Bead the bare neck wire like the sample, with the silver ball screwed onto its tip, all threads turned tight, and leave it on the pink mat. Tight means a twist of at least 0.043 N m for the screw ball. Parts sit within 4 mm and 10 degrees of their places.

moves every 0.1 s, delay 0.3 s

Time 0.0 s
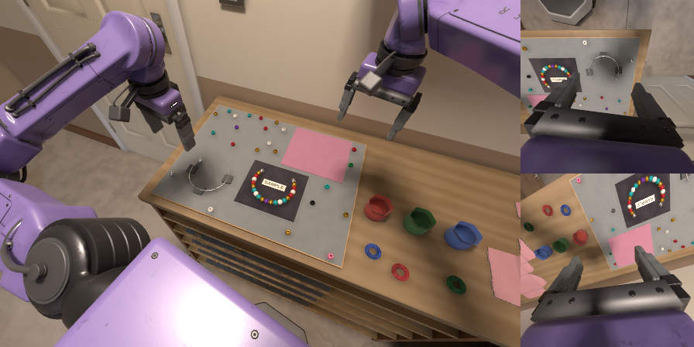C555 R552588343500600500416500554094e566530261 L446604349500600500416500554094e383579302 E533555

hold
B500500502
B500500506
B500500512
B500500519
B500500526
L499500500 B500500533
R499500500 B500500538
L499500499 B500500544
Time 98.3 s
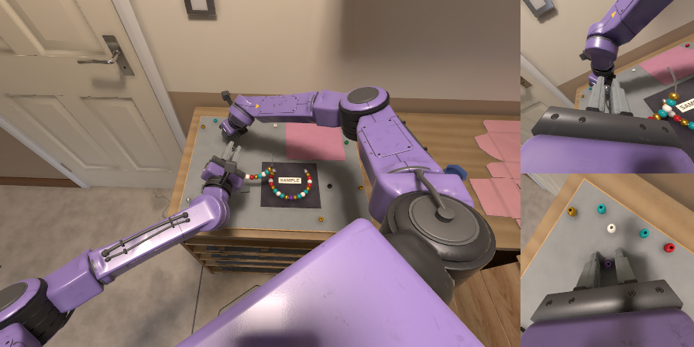C558 R467672402466587537573500568021e550589342 L478634356518514597581554477014e403610252 E468558

R500494500
R500484500
R505471494499501498500
R513461481496501495500
R523456468494501492500
R531456458491501489500
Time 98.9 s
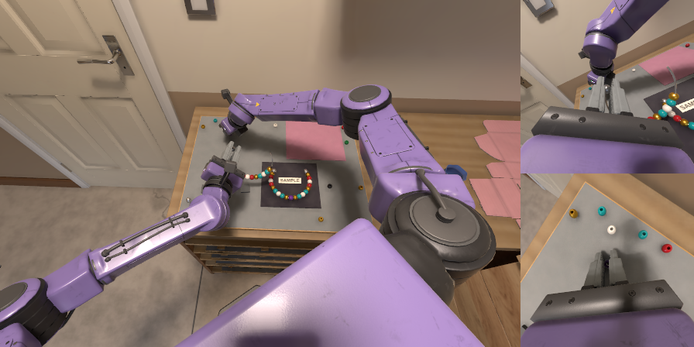C558 R467668402466587537573500568013e552587342 L478634356518514597581554477014e403610252 E468558

R536459451490502487500
R539461448489502485500e531474494
R540463446489502485500
R540465445489502485500
R540466445489502485500
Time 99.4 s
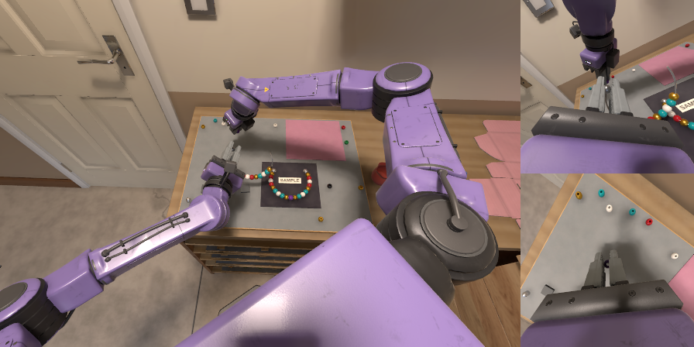C558 R479651386480594528574496567013e565574342 L478634356518514597581554477014e403610252 E468558

R541468444489502485500
R537472450490502486500
R531479458492501489500
R521486471494501492500
hold
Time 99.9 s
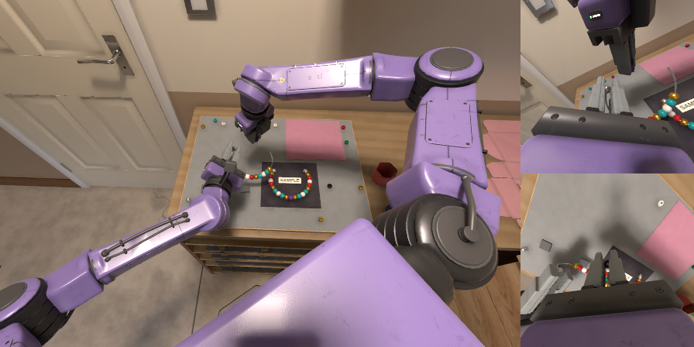C558 R495637364499599515575491566013e576566337 L478634356518514597581554477014e403610252 E468558

R505497494
hold
hold
R502505496
R503509494500500501500
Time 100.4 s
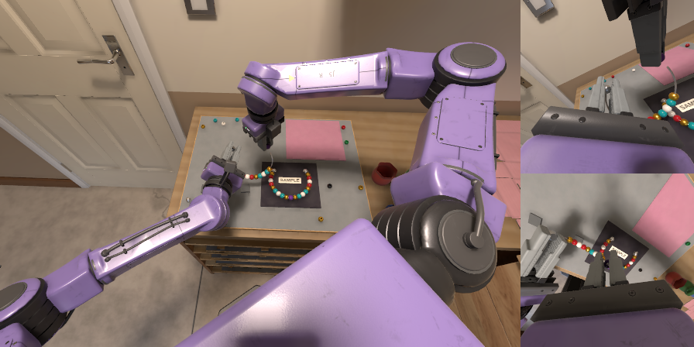C558 R501633357506599510575489565013e579564336 L478634356518514597581554477014e403610252 E468558

R505513493
R505513494500501502500
R505511496500501503500
R504509497500501504500
R503507498500502505500
R502505498501502505500
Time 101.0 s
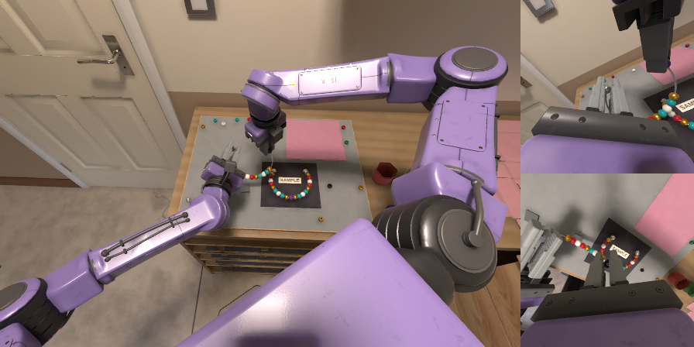C558 R502637355505599510575490565013e581566335 L478634356518514597581554477014e403610252 E468558

R501503498501501504500
hold
R500501499500500501500
hold
hold
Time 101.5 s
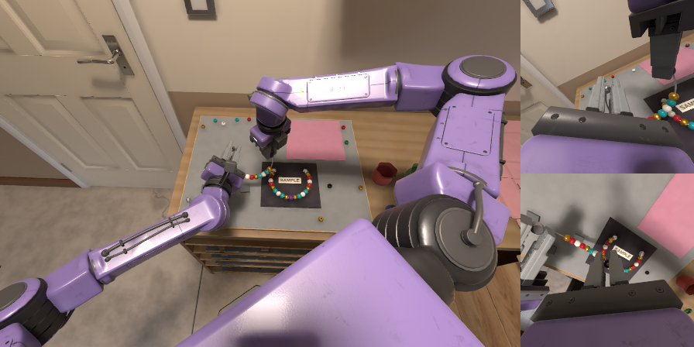C558 R503640354499599510577494564013e585568333 L478634356518514597581554477014e403610252 E468558

hold
R500500500500500500516
hold
hold
hold
R498495501
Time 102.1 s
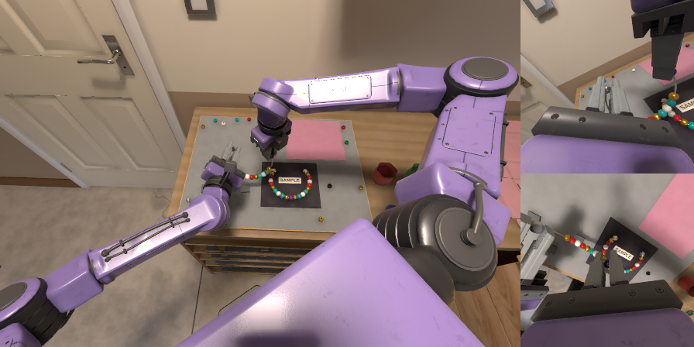C558 R503640354498599510577495564029e585568333 L478634356518514597581554477014e403610252 E468558

R495487504
R501479505501498501500
R517474503502495503500
R536475499503492506500
R552479494503490507500
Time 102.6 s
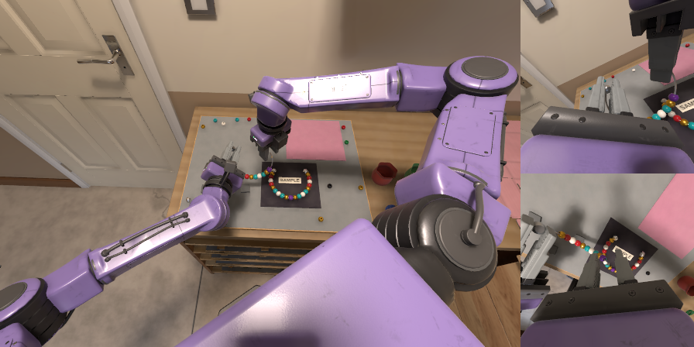C558 R502638354498599510577495564029e584567333 L478634356518514597581554477014e403610252 E468558

R560487491504488508500
R563497490504487508500
R562510490504487508500e550529417
R559521491504487508500e538525416
R557531491504488508500
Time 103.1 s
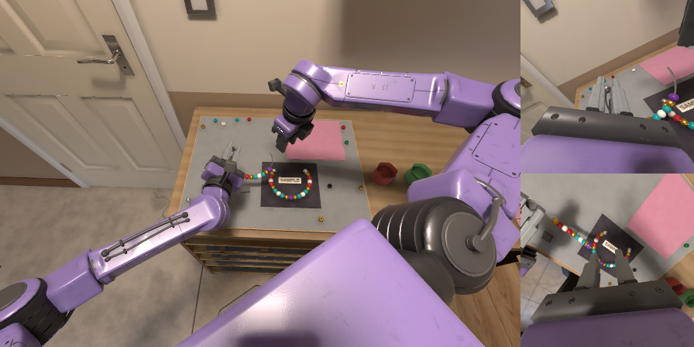C558 R519629354488598514569498573029e606574312 L478634356518514597581554477014e403610252 E468558

R554537492505488508500
R552541491505488508500
R551541492505488508500
R551541491504488508500
R551541492504488508500
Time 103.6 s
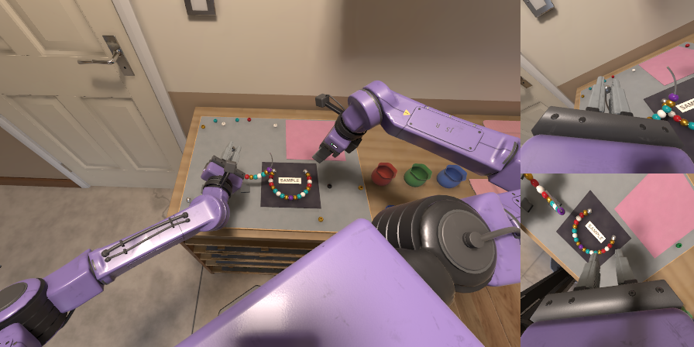C558 R543640350473595516554501584029e618583280 L478634356518514597581554477014e403611252 E468558

R551541491504488507500
R550541492504488507500
R545536492504489506500
R536529494504491505500
R524519496503494504500
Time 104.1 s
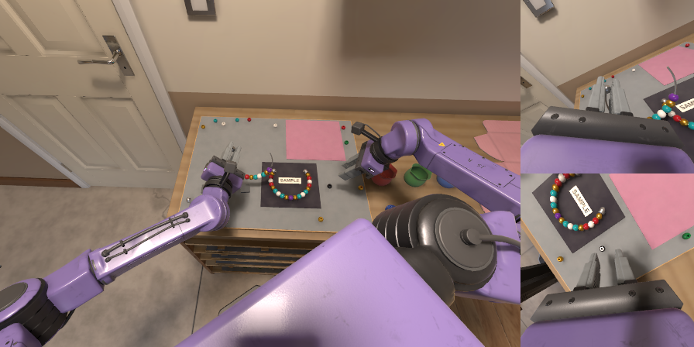C558 R564657347459590516539501592029e617586262 L478634356518514597581554477014e403611252 E468558

hold
R504504499
R501501499
hold
hold
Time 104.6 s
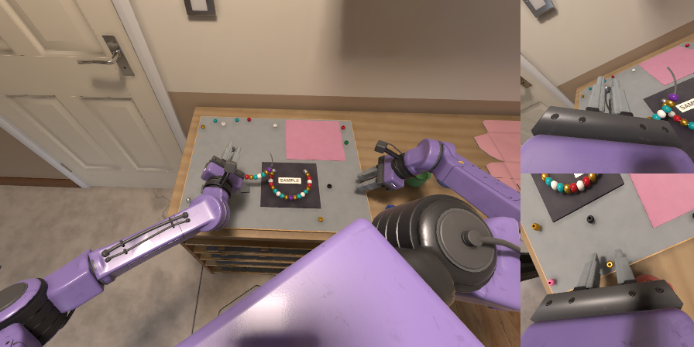C558 R576667345452586515529500596029e616589259 L478634356518514597581554477014e403611252 E468558

R500506500e502496505
R500512500e503494509
R500515500e503494510
R501514500e501499507
R500509500
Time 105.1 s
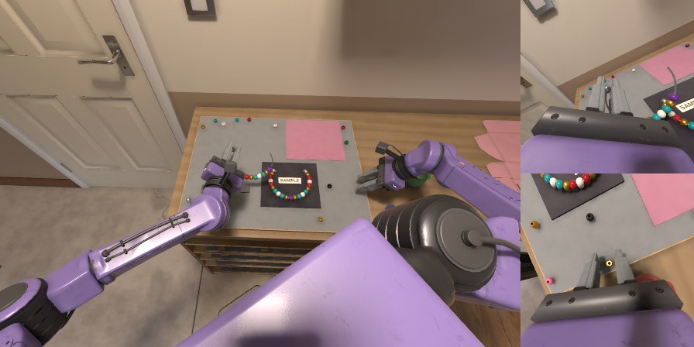C558 R576668345452586515529500596029e617587261 L478634356518514597581554477014e403611252 E468558

R500505500
hold
hold
hold
R500500499500500500471
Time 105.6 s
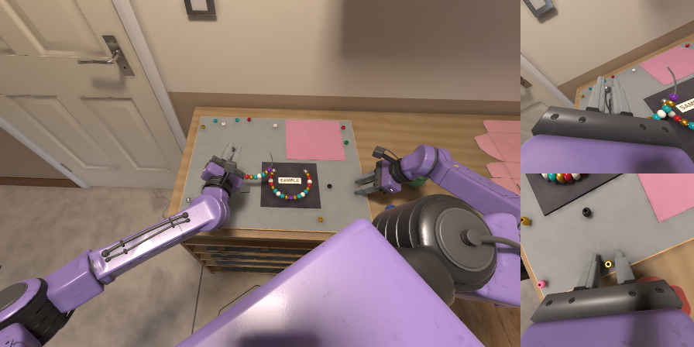C558 R576672345452586515529500596029e617587263 L478634356518514597581554477014e403611252 E468558

hold
hold
R500499500
R500494500
R499483500
R492471501499502498500
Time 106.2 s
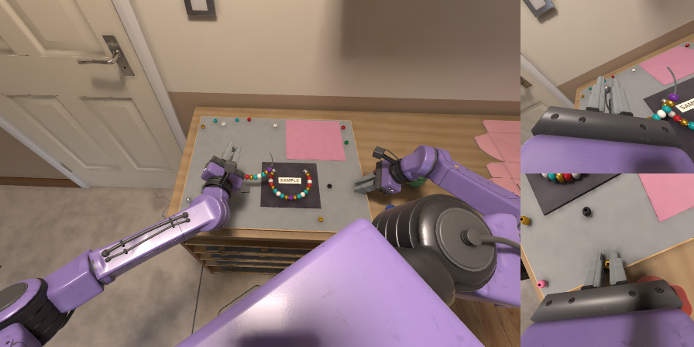C558 R576672345452586515529500596014e617587262 L478634356518514597581554477014e403611252 E468558

R478459504498505495500
R463454506497508493500
R451454509497511491500
R445457509496513490500
R443458510496514489500
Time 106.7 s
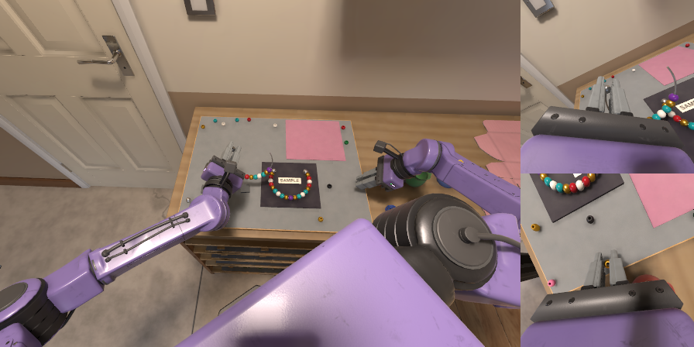C558 R572663345455588515532500595014e617583262 L478634356518514597581554477014e403611252 E468558

R442460510496514489500
R441462510496514489500
R439466510496514489500
R436470510496514489500
R434477510496514489500
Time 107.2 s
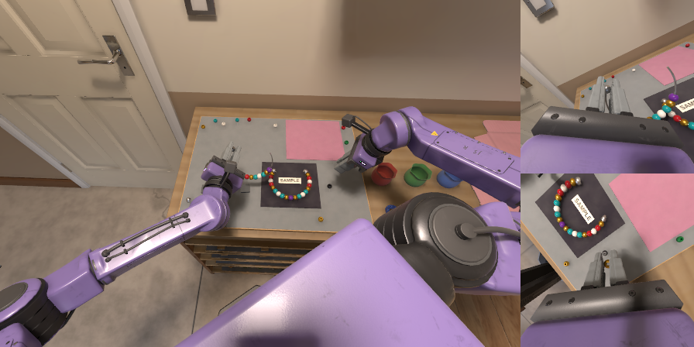C558 R550645349472595517549499587014e618578280 L478634356518514597581554477014e403611252 E468558

R432483510496514489500
R431490510496514489500
R430494510496514489500
R436497508496512490500
R447499506497510492500
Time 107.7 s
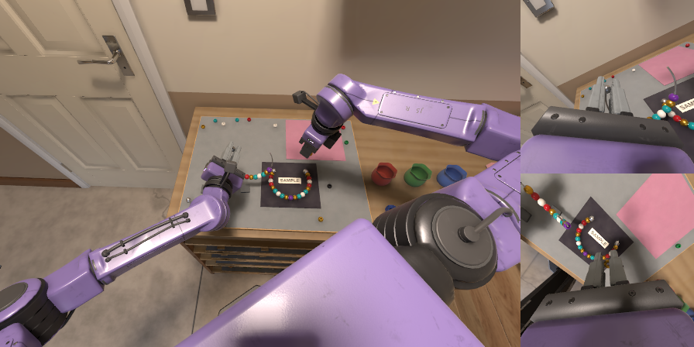C558 R524634353491599514565495576014e603573317 L478634356518514597581554477014e403611252 E468558

R464500504498507495500
R481500501
R493500500500501499500
hold
hold
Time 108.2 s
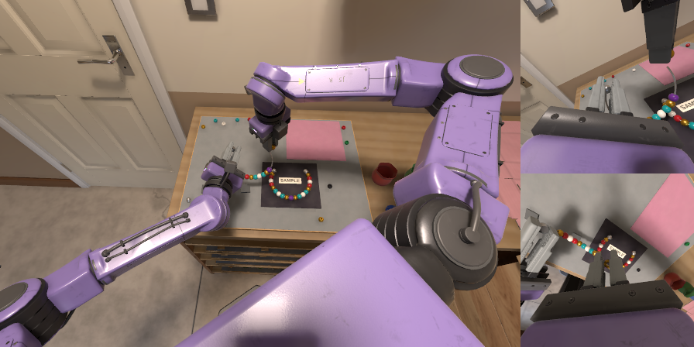C558 R502634356506599509575489566014e580567336 L478634356518514597581554477014e404611252 E468558

hold
R502504497
R504509494500500501500
R506513493
R506513494500500502500
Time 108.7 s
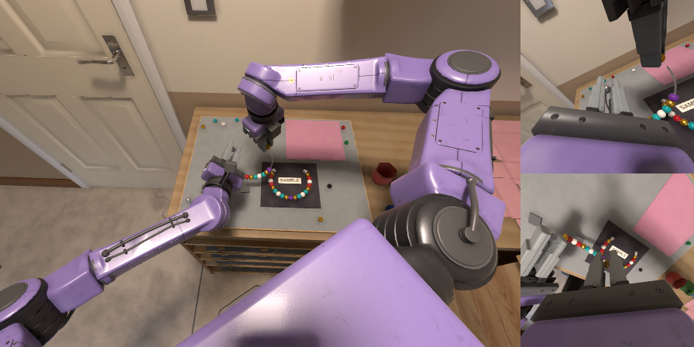C558 R501634357506599510575489565014e579567336 L478634356518514597581554477014e403611252 E468558

R505511496500501503500
R504508497500502505500
R503506497501502505500
R503505497501502506500
R502504498
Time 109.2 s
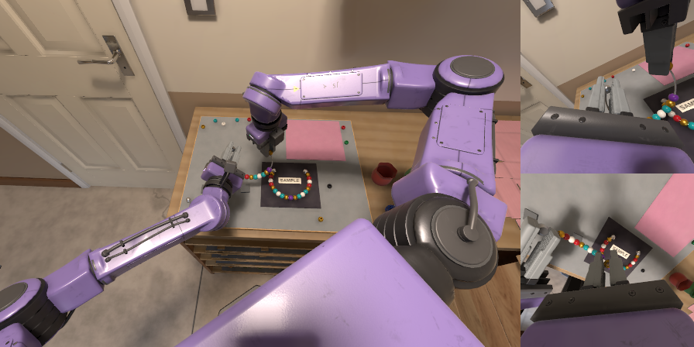C558 R503638354504599510575491565014e582569334 L478634356518514597581554477014e403611252 E468558

hold
hold
hold
R500500500500500500516
hold
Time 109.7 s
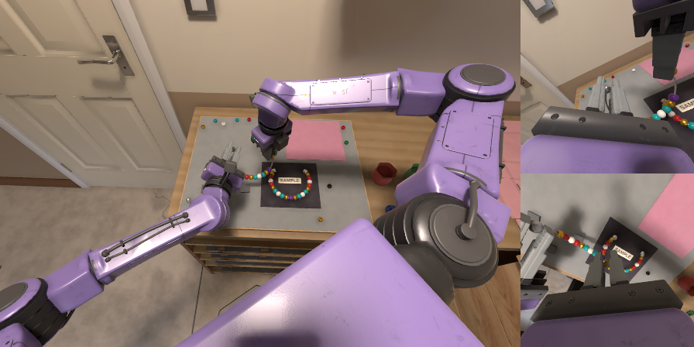C558 R503640354498599510577495563014e586570332 L478634356518514597581554477014e403611252 E468558

hold
hold
R499498500
R496491502
R491484508e492498505
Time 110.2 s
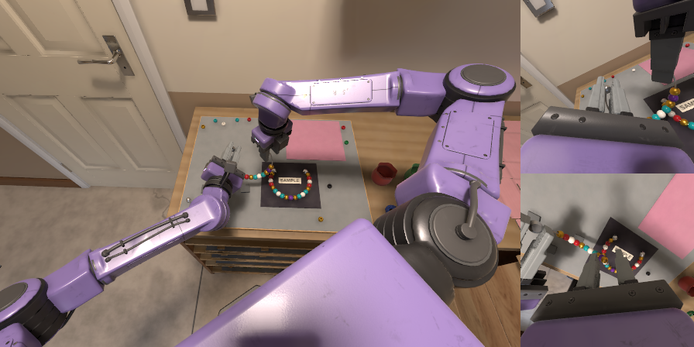C558 R504640354498599510577495563030e586570332 L478634356518514597581554477014e403611252 E468558

R483487525502499502500e488501508
R476498542504499505500e481503511
R472511556507498507500
R472520563508498508500
R472525565509498509500
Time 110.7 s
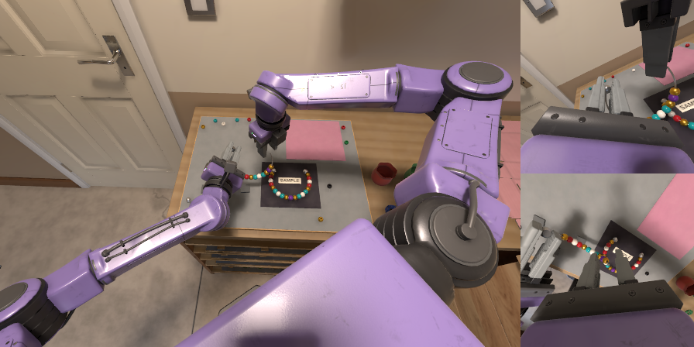C558 R500636358497599511577495564030e582570335 L478634356518514597581554477014e403611253 E468558

R472528564509498510500
R472530564509498510500
R473532563509498510500
R473534563509498509500
R474536562509498509500
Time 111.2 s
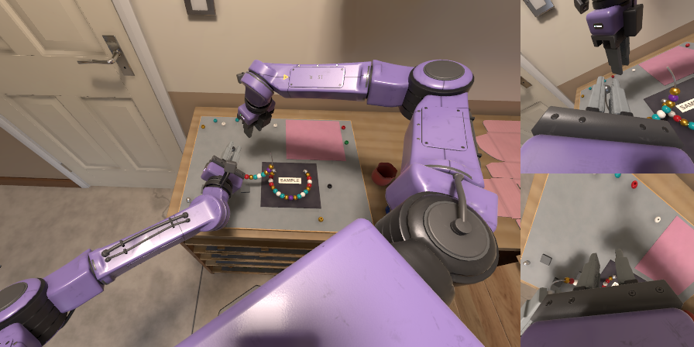C558 R489645383485597521576497565030e570575340 L478634356518514597581554477014e403611252 E468558

R474536561509498509500
R475534558509498509500
R479529549508499508500
R484522537507499507500
R491513523
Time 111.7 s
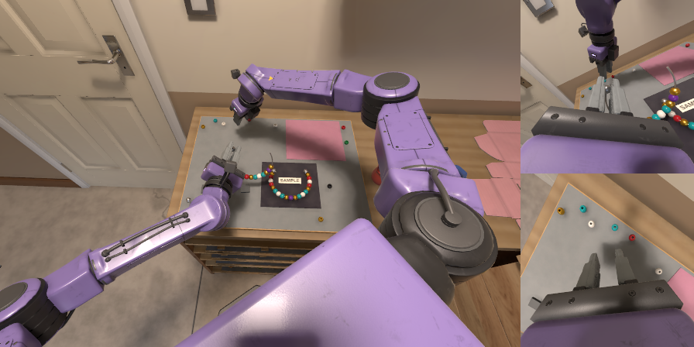C558 R477659409473591530574500567030e553585342 L478634356518514597581554477014e403611252 E468558

R496506511
hold
hold
hold
R499506500
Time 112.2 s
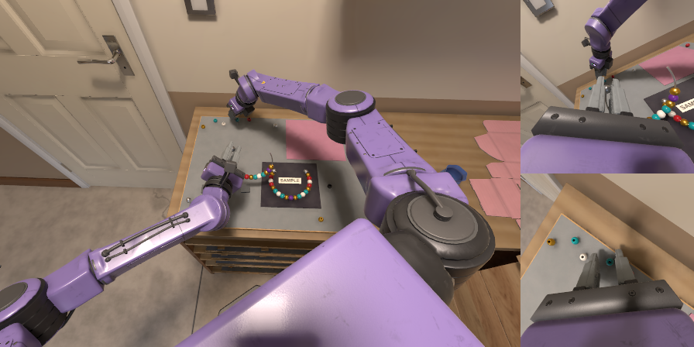C558 R472667421466587536573500568030e543591341 L478634356518514597581554477014e403611252 E468558

R500512500
R500516500
R500515500
R500510500
hold
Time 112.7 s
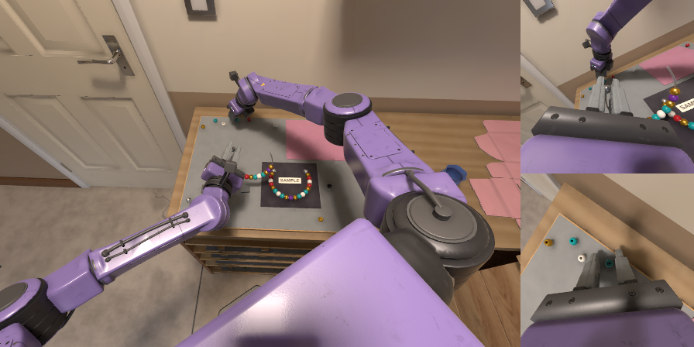C558 R472670421466587536573500568030e541593341 L478634356518514597581554477014e403611252 E468558

hold
hold
R500500499500500500470
hold
hold
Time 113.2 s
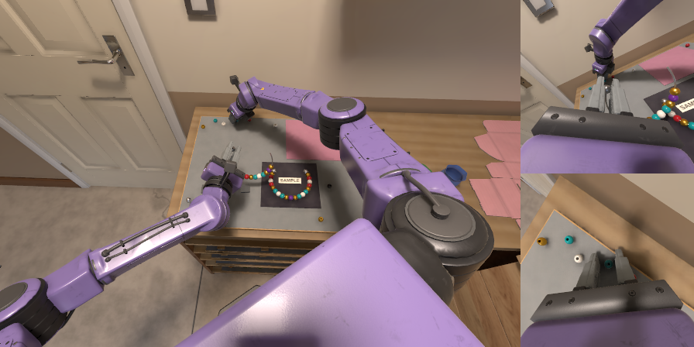C558 R472672421466587536573500568030e540594340 L478634356518514597581554477014e403611252 E468558

hold
R500498500
R500490500
R501478498500500499500
R506466485498500497500e530480506
R514459470496501494500
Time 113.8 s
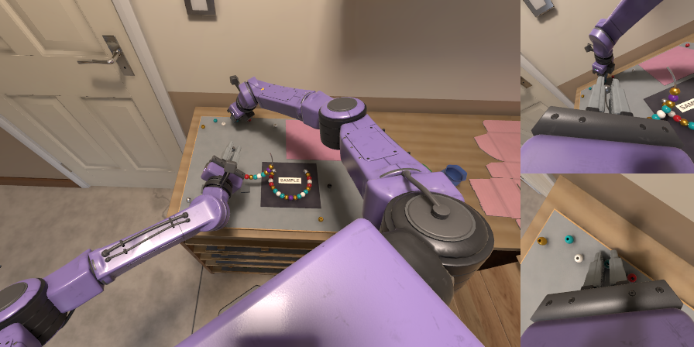C558 R472671421466587536573500568014e540594340 L478634356518514597581554477014e403611252 E468558

R521460454494501492500
R525462444493502490500
R527466439491502489500
R527468437491502488500
R528469436491501488500
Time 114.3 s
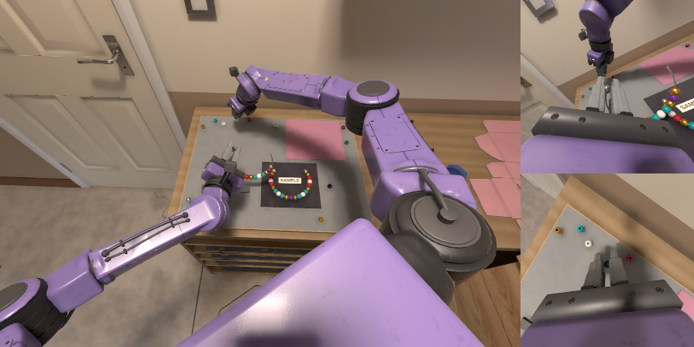C558 R477657409473591533574498567014e556583342 L478634356518514597581554477014e403610252 E468558

R528470436491501488500
R529471435490502488500
R529473434490502487500
R529474434490502487500
R528476436491501488500
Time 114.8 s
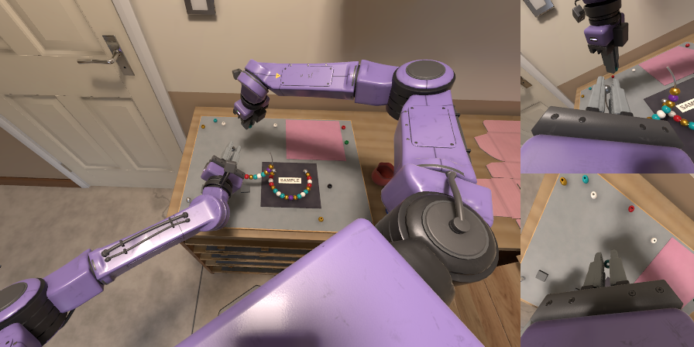C558 R489644383488597523575494566014e571572340 L478634356518514597581554477014e403610252 E468558

R523480446492501490500e514493493
R518485458494501492500
R511491475
hold
hold
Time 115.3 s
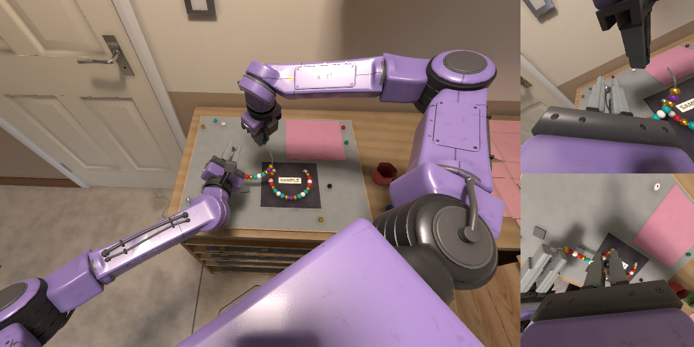C558 R499634360503599512575490565014e579567336 L478634356518514597581554477014e403610253 E468558

hold
hold
R502505497
R503510494
R505514493499500501500
R505513494
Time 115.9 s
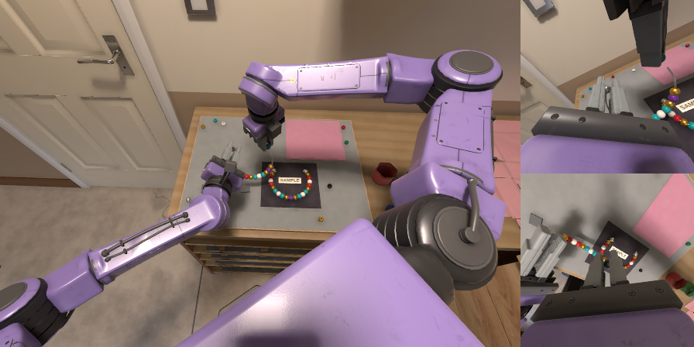C558 R501633357505599510575489565014e579567336 L478634356518514597581554477014e403610252 E468558

R505511496500501503500
R503508496500502505500
R503507497501502506500
R502505498500502506500
hold
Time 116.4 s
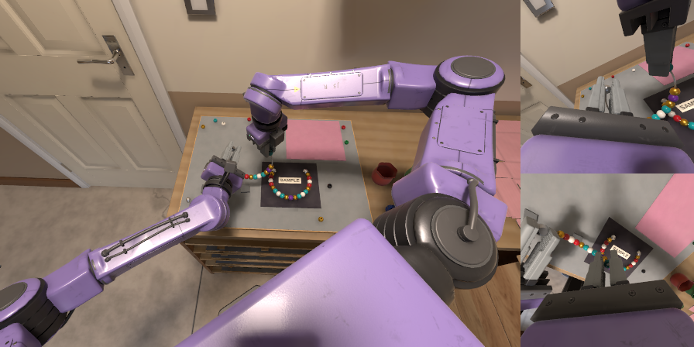C558 R503639354503599510576491565014e582569334 L478634356518514597581554477014e403610252 E468558

R501502499
hold
hold
hold
R500500500501500500516
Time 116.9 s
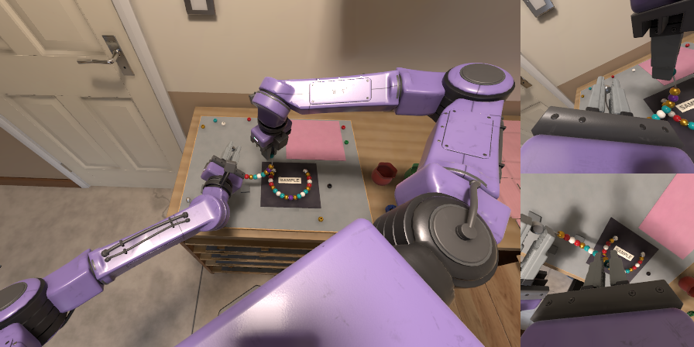C558 R503640354498600510577495563014e585570332 L478634356518514597581554477014e403610252 E468558

hold
hold
hold
R499498500
R496490503
R493483509
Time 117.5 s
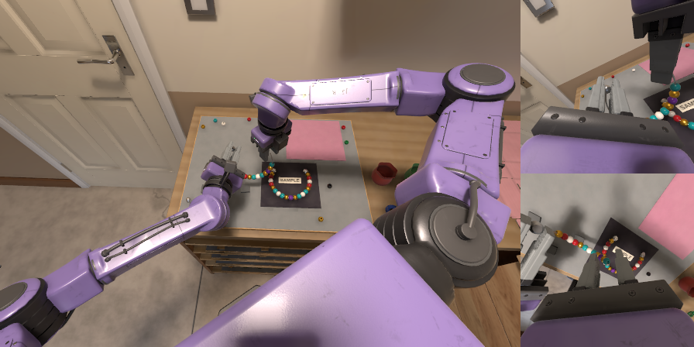C558 R503640354498599511577495563030e585570332 L478634356518514597581554477014e403610252 E468558

R495489527502499503500
R499501546505498506500
R505516560508498509500
R509526566509498510500
R511533567510498510500
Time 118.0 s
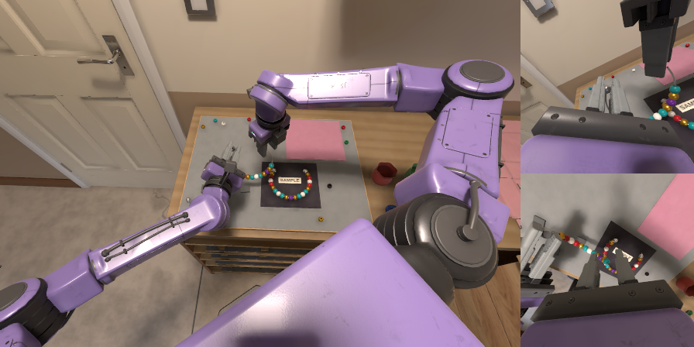C558 R502636359496599512577495564030e585569333 L478634356518514597581554477014e403610253 E468558

R511536567510498511500
R511538565511498511500
R511540564511498511500
R511541563511498510500
R510540560510498510500
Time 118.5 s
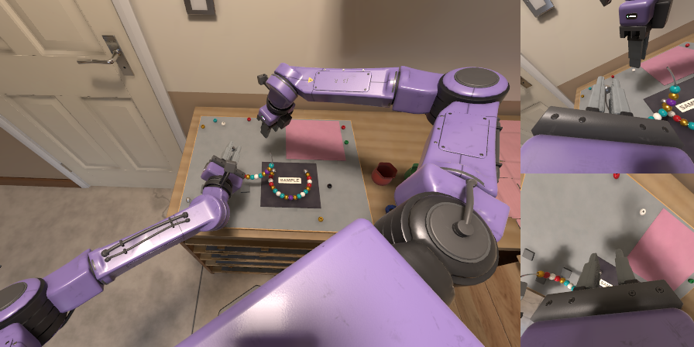C558 R505648385482596523575498566030e585574333 L478634356518514597581554477014e403610252 E468558

R509534551509498509500
R507526539507499507500
R504515524
R502507511503500502500
hold
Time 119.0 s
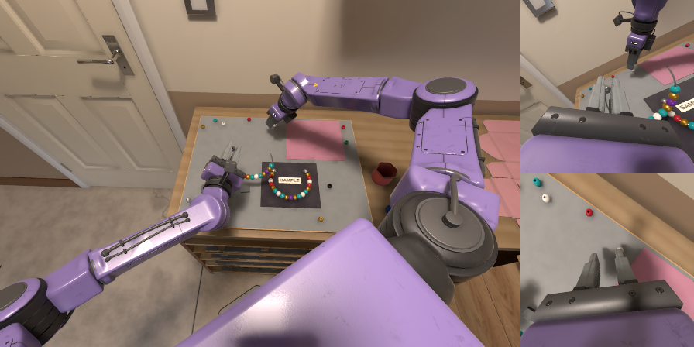C558 R509664409469589534574500568030e578581336 L478634356518514597581554477014e403610252 E468558

hold
hold
R500506500
R500512500
R500516499
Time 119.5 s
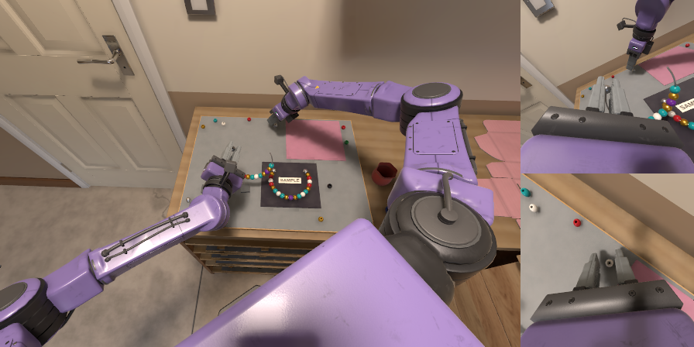C558 R509666414466587537573500568030e577582336 L478634356518514597581554477014e403610252 E468558

R500515499
hold
R500505499
R500501500
hold
